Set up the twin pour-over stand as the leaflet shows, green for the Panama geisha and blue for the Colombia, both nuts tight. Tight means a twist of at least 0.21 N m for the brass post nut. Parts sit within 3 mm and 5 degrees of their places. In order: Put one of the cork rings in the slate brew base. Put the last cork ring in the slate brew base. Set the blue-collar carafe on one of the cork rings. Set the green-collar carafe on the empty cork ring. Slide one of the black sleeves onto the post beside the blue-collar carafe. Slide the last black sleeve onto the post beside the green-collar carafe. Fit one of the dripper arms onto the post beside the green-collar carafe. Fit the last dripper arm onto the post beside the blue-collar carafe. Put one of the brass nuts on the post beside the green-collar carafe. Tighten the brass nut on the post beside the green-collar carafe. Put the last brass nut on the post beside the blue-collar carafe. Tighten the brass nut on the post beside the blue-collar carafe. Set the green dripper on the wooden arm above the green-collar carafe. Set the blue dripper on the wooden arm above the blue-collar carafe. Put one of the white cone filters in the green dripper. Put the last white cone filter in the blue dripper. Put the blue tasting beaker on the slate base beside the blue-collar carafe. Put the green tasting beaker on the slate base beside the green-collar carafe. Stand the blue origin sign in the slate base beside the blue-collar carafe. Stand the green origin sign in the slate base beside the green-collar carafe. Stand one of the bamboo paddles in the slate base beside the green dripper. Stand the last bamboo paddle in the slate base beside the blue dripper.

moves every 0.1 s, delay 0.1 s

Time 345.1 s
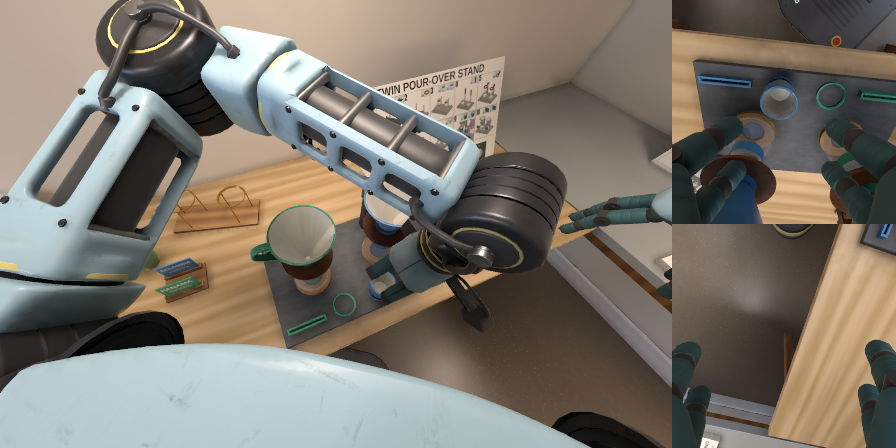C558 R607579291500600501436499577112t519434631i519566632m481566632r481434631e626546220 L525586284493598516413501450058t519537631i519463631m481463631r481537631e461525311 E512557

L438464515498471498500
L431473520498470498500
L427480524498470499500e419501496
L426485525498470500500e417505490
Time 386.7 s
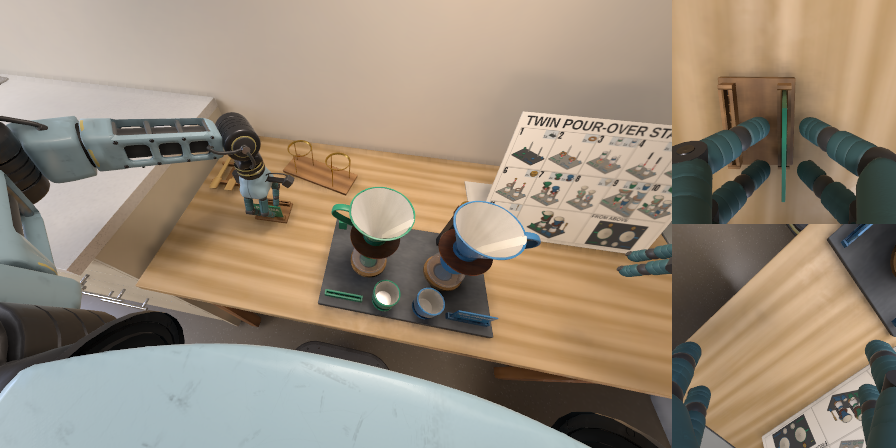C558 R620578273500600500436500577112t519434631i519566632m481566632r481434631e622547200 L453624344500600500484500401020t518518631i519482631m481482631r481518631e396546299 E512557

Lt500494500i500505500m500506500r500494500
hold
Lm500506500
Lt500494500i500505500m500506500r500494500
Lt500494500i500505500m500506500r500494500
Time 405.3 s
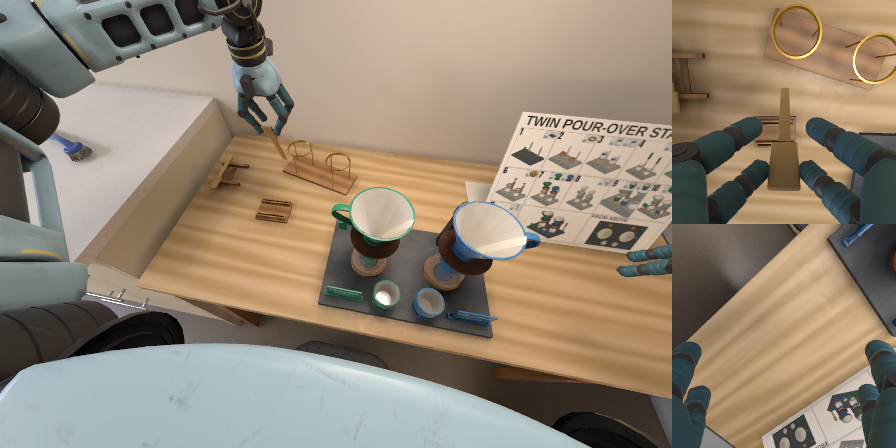C558 R620578272500600500436500577112t519434631i519566632m481566632r481434631e622547199 L465578366500600508599501484030t518523631i519477631m481482631r481519631e411528307 E512557

L564506456488501501500e541495514
L563510457488500501500e543497513
L561513458488500501500
L556517461489500501500
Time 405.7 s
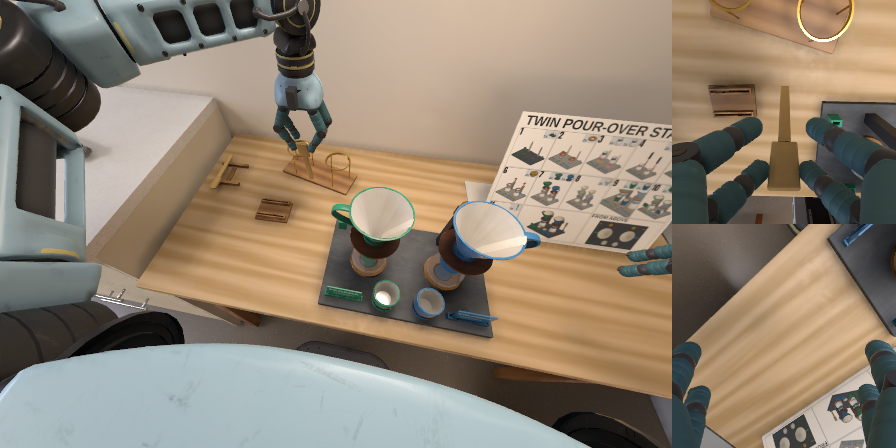C558 R620578272500600500436500577112t519434631i519566632m481566632r481434631e622546199 L487580351498600494598501483030t518523631i519477631m481482631r481519631e426526312 E512557

L549519465490500501500
L537521473492500501500
L525521482494500500500
L513517489
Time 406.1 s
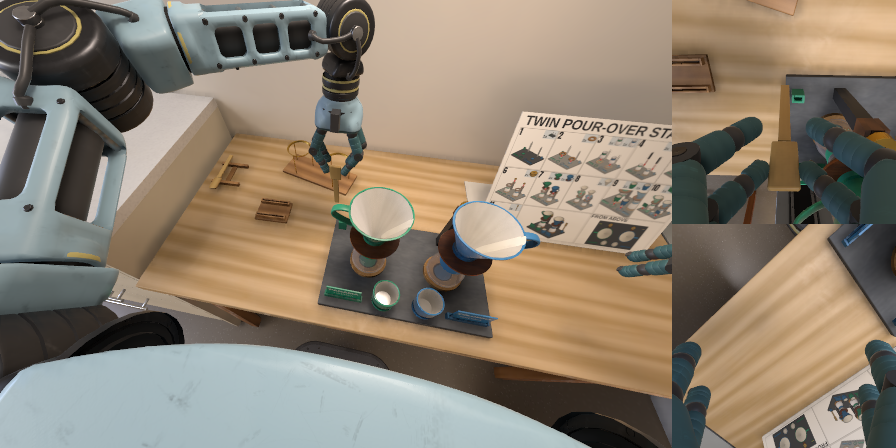C558 R620579272500600500436500577112t519434631i519566632m481566632r481434631e622547199 L502586341496599484598501483030t518523631i519477631m481482631r481519631e437529315 E512557

L505513495
L501507498
hold
hold
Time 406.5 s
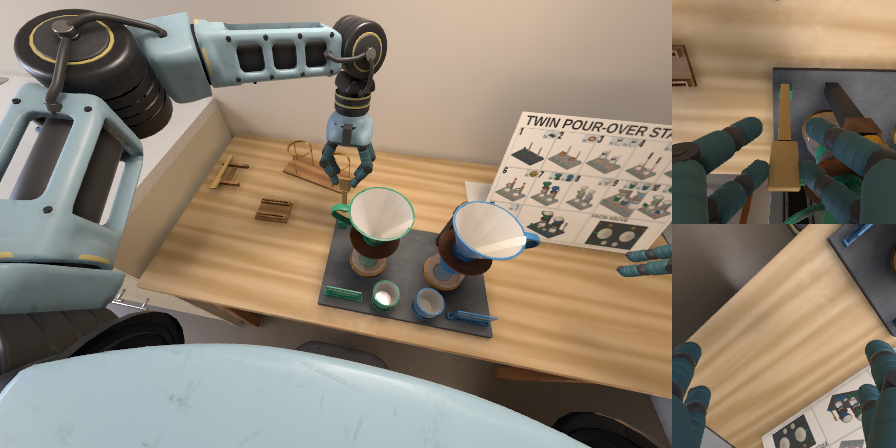C558 R620578272500600500436500577112t519434631i519566632m481566632r481434631e622547199 L505590339496598482598501483030t518523631i519477631m481482631r481519631e438531315 E512557

L499500499
hold
hold
hold
L498500499496500500500
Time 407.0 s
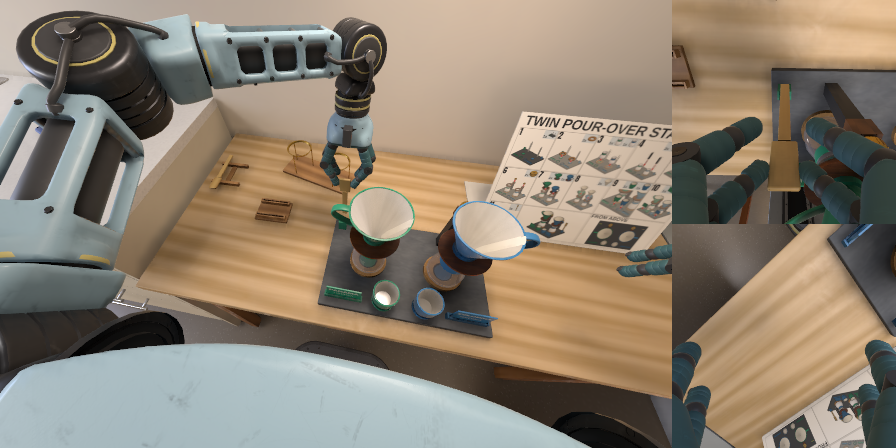C558 R620578272500600500436500577112t519434631i519566632m481566632r481434631e622547199 L505590339496598482598500483030t518523631i519477631m481482631r481519631e438531315 E512557

L498500500492500501500
L497501500488499502500
L497501501487499502500
L497501500
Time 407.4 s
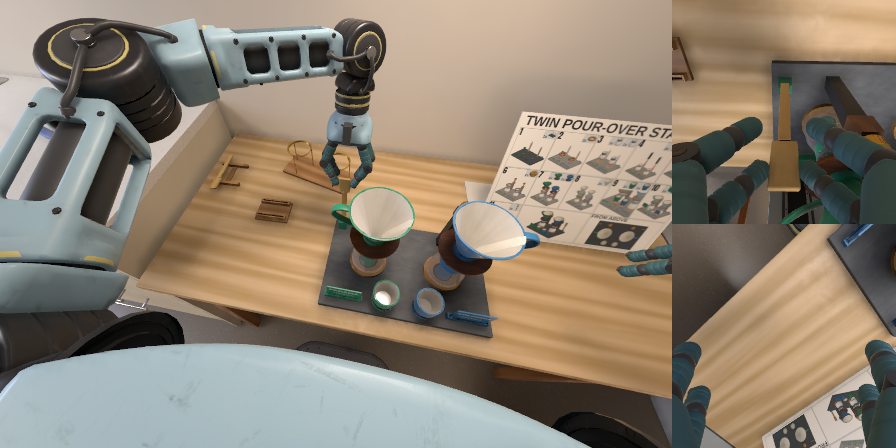C558 R620579272500600500436500577112t519434631i519566632m481566632r481434631e622547199 L504590339495596472599500483030t518523631i519477631m481482631r481519631e441533316 E512557

hold
hold
hold
hold
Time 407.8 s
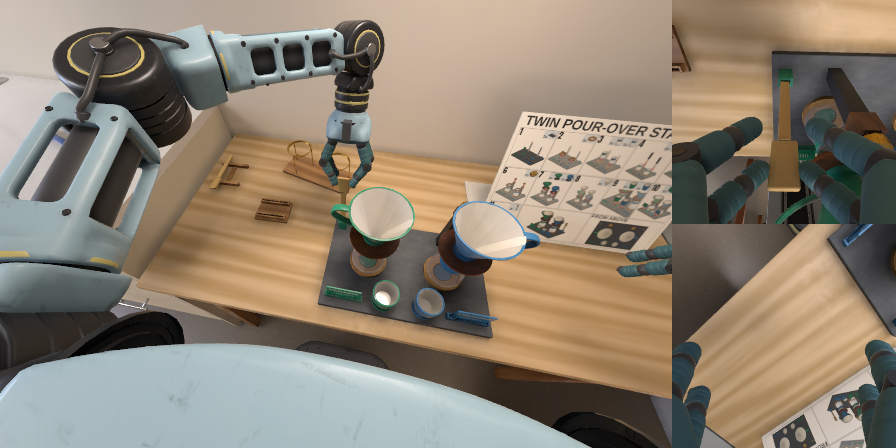C558 R620578272500600500436500577112t519434631i519566632m481566632r481434631e622547199 L504591339495595468599500483030t518523631i519477631m481482631r481519631e442534316 E512557

hold
L499500497
L499499495
hold
L499499497
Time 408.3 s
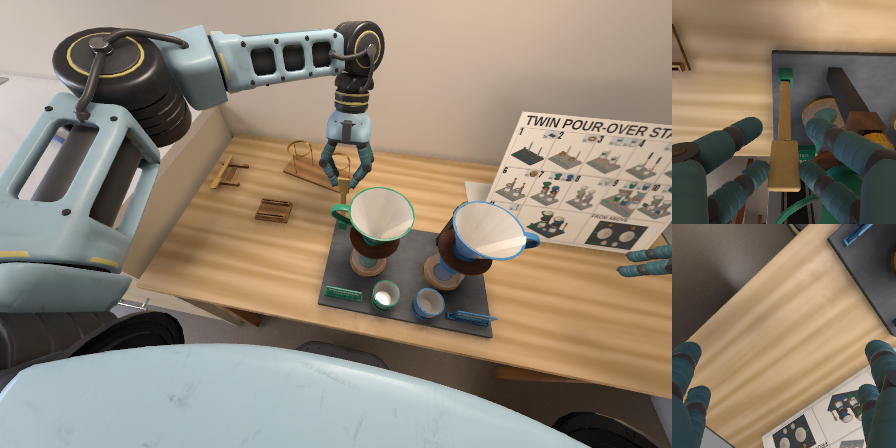C558 R620579272500600500436500577112t519434631i519566632m481566632r481434631e622547199 L504591339495595468599500483030t518523631i519477631m481482631r481519631e442534316 E512557

hold
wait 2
L499500499
L499502499
L499504499
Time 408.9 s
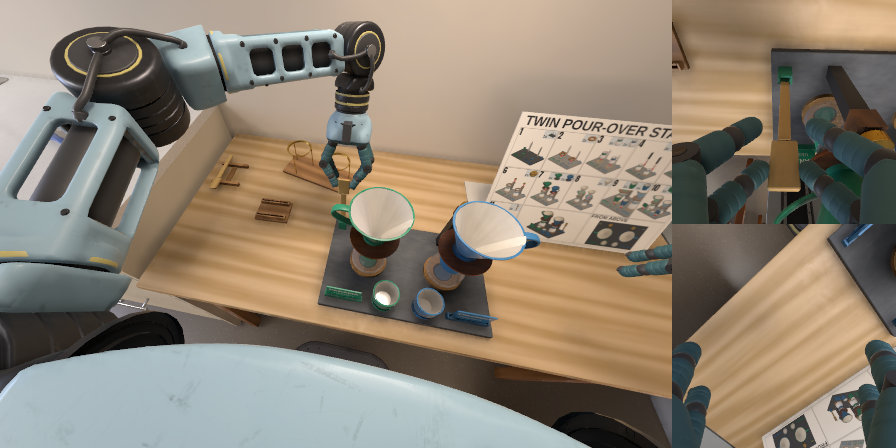C558 R620579272500600500436500577112t519434631i519566632m481566632r481434631e622547199 L504591338495595468599500483030t518523631i519477631m481482631r481519631e441534316 E512557

L499506499
L499507499
L499507499
L499506499
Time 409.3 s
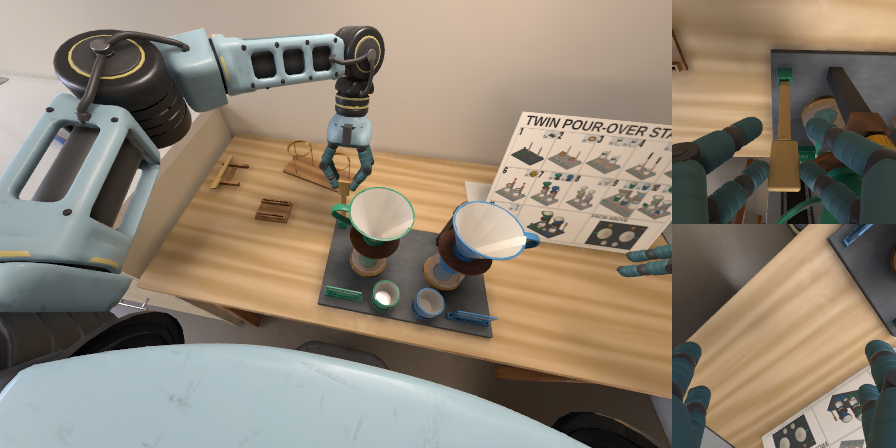C558 R620578272500600500436500577112t519434631i519566632m481566632r481434631e622547199 L504592338495595468599500483030t518523631i519477631m481482631r481519631e442535316 E512557

L499504499
hold
hold
hold
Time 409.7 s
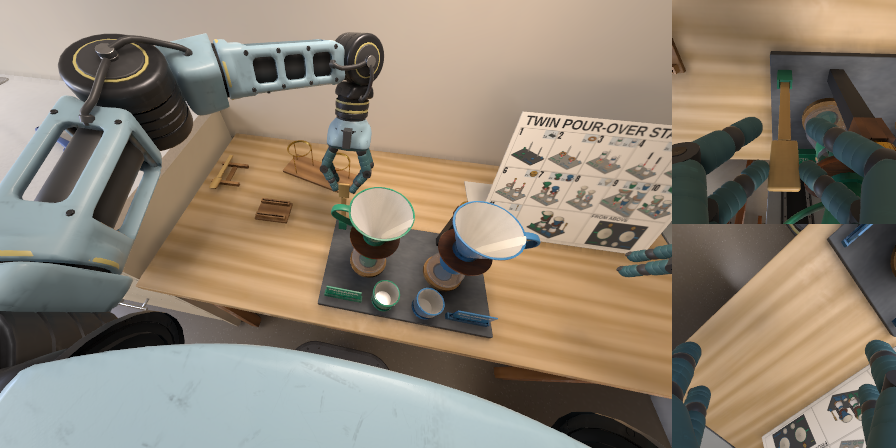C558 R620578272500600500436500577112t519434631i519566632m481566632r481434631e622547199 L504594338495595468599500483030t518523631i519477631m481482631r481519631e442536316 E512557

L499501500
L499502501
L499505501
L499507501
L499509501
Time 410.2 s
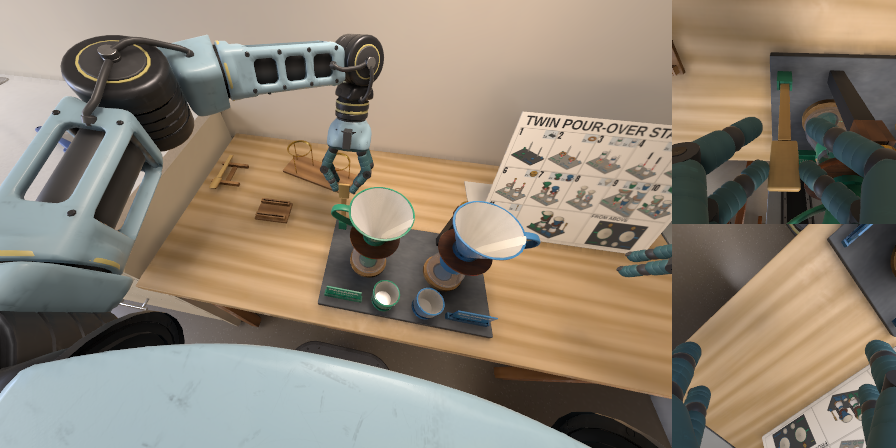C558 R620578272500600500436500577112t519434631i519566632m481566632r481434631e622547199 L504595339495595468599500483030t518523631i519477631m481482631r481519631e442536316 E512557

L499511501
L499512500500500500500
L499512499
L499510499
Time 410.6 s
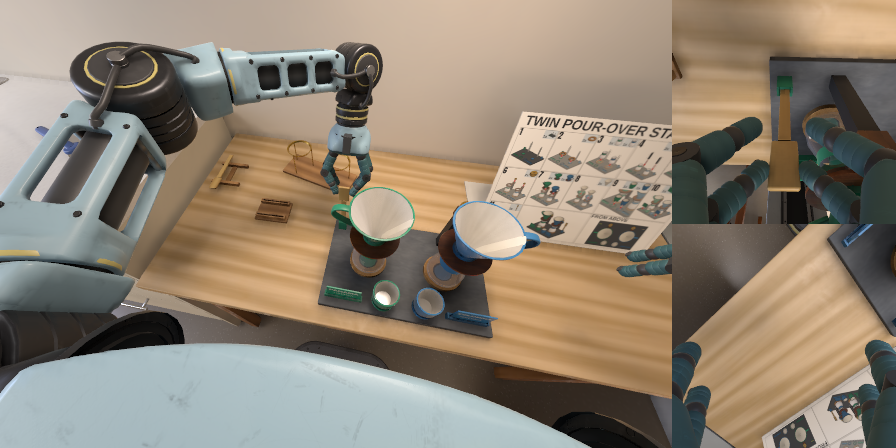C558 R620578272500600500436500577112t519434631i519566632m481566632r481434631e622547199 L504598339495594468599500483030t518523631i519477631m481482631r481519631e442538317 E512557

L499508499
hold
hold
hold
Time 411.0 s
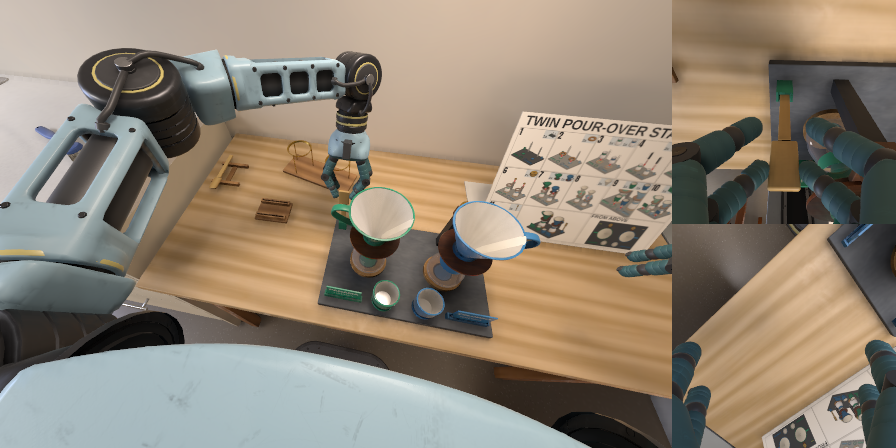C558 R620578272500600500436500577112t519434631i519566632m481566632r481434631e622547199 L504601339494594468599500483030t518523631i519477631m481482631r481519631e443539317 E512557

hold
Lm500501500r500499500
Lm500499500r500499500
Lt500502500i500498500m500498500r500502500
Lt500505500i500495500m500496500r500504500
Lt500505500i500494500m500490500r500510500
Li500497500m500491500r500508500
Lm500494500
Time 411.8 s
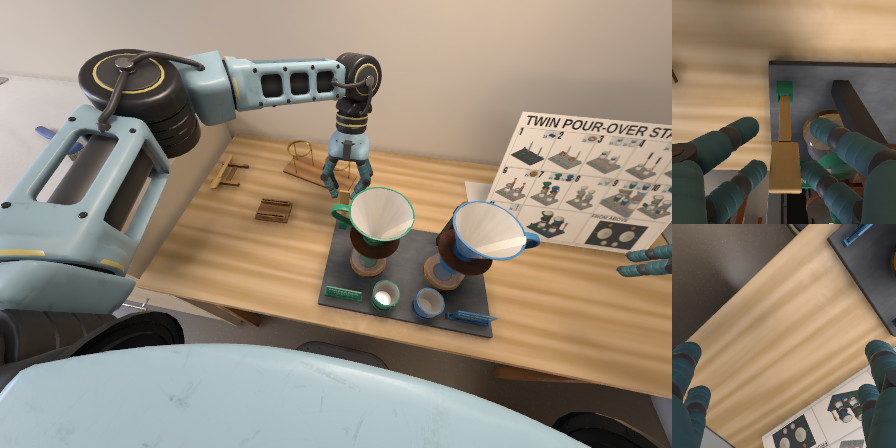C558 R620578272500600500436500577112t519434631i519566632m481566632r481434631e622547199 L504601339494594468599500483037t518527631i519474631m481478632r481523632e443539317 E512557

hold
hold
L499498499
L499492499
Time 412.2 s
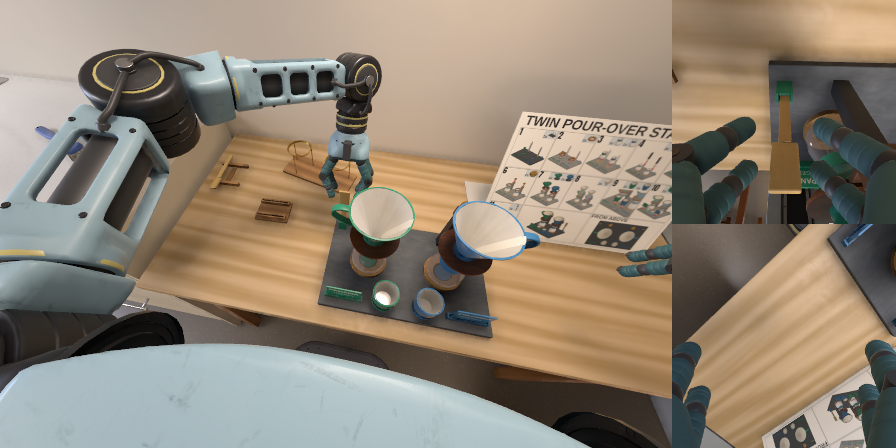C558 R620578272500600500436500577112t519434631i519566632m481566632r481434631e622547199 L504601339494594468599500483040t518528631i519472631m481472632r481528632e443539317 E512557

L499482499
L499476499
L498474499
L499479499
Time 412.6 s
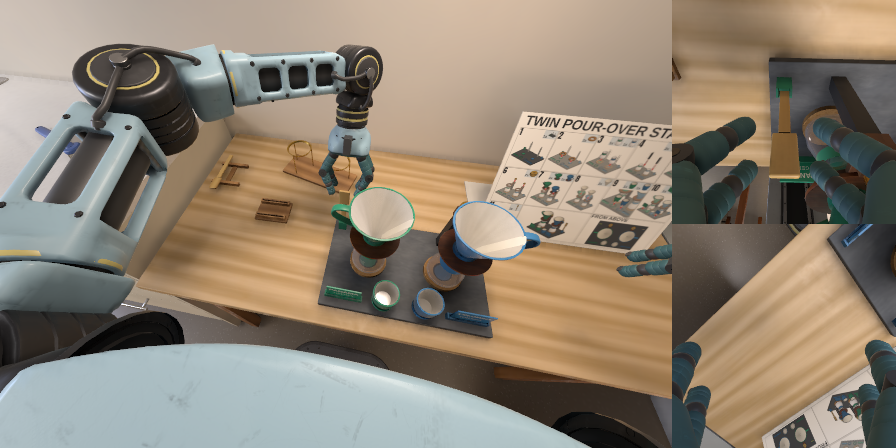C558 R620578272500600500436500577112t519434631i519566632m481566632r481434631e622547199 L505597339495595468599500483040t518528631i519472631m481472632r481528632e442537317 E512557

L499486499
hold
hold
hold
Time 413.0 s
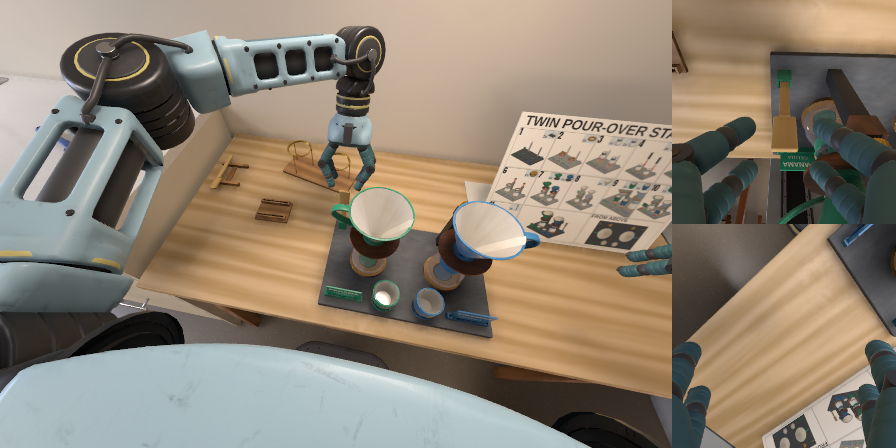C558 R620578272500600500436500577112t519434631i519566632m481566632r481434631e622547199 L505592339495595468599500483040t518528631i519472631m481472632r481528632e442535316 E512557

hold
L496496500t500495500i500505500m500505500r500495500
L492492501501500500500t500496499i500505499m500507498r500494498
L483486505504500499500t500496500i500504500m500505500r500495500e485488497
L471482509506500499500t500497499i500505499m500506499r500495499
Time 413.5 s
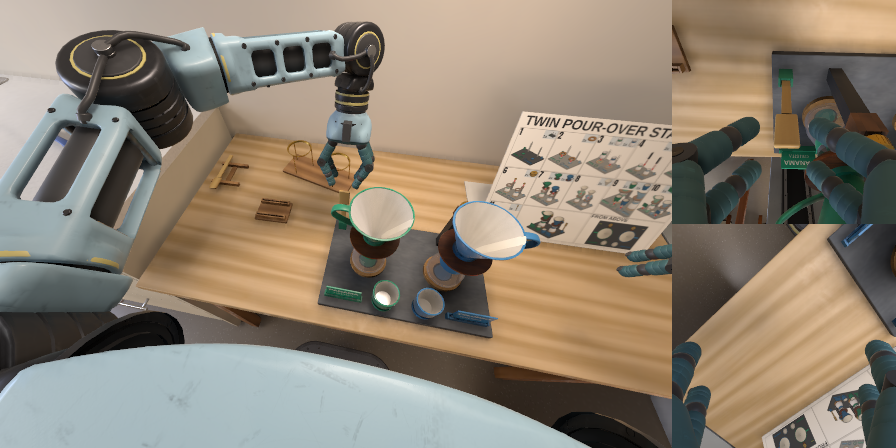C558 R620579272500600500436500577112t519434631i519566632m481566632r481434631e622547199 L504590339495595468599500483033t518525631i519476631m481476631r481524631e442535316 E512557

L456481515509500499500t500501500i500499500m500499500r500501500
L444484520510500498500t500499500i500500501m500499500r500500501
L435489523511500498500r500501500
L430494525512500498500
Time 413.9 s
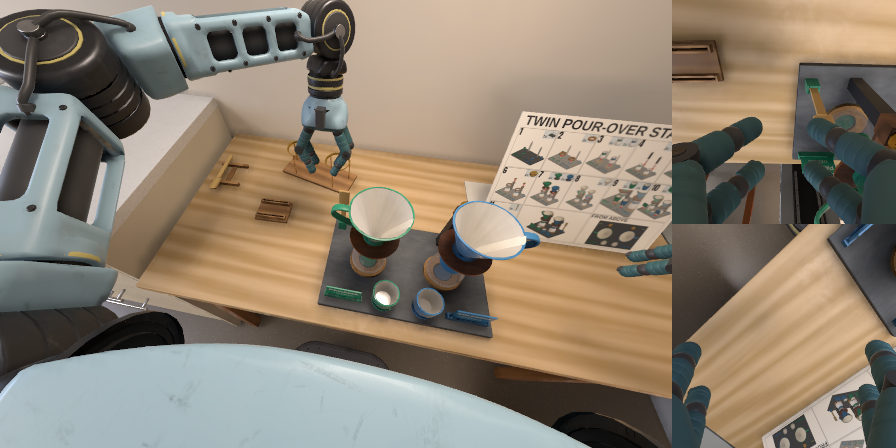C558 R620578272500600500436500577112t519434631i519566632m481566632r481434631e622547199 L488585346497598479599500483031t518523631i519477631m481477631r481523631e427530313 E512557

L428497525512500499500
L428498525512499499500
L428499525512499499500e452503476
L428500525512500499500e455504474
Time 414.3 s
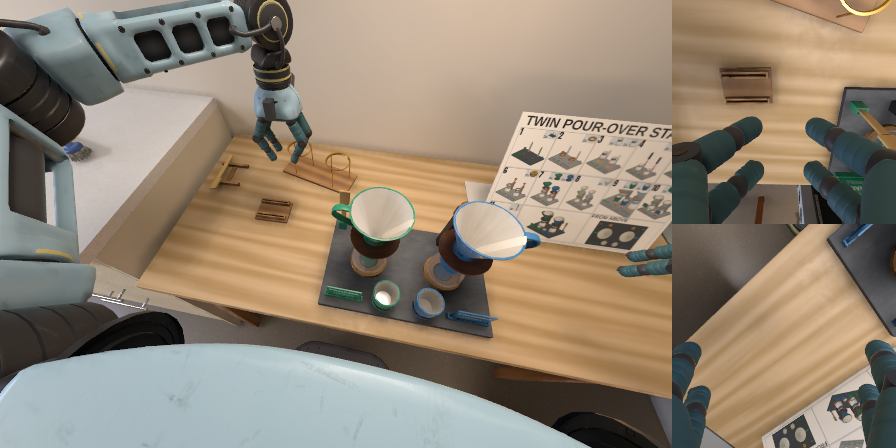C558 R620578272500600500436500577112t519434631i519566632m481566632r481434631e622547199 L469584353499599490599500484030t518523631i519477632m481477631r481523631e414530309 E512557

L428502525513500499500e459505474
L428505525513500499500
L429510525513500498500
L430516524513500498500
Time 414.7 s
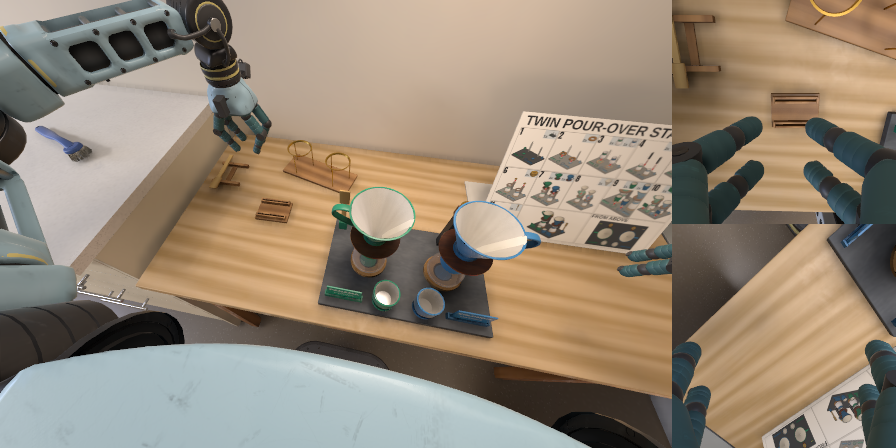C558 R620578272500600500436500577112t519434631i519566632m481566632r481434631e622547199 L447585361501600503599500484030t518523631i519477632m481477631r481523631e400532301 E512557

L433525523513500498500
L437533522513499499500
L442542520513499499500
L446548519513499499500
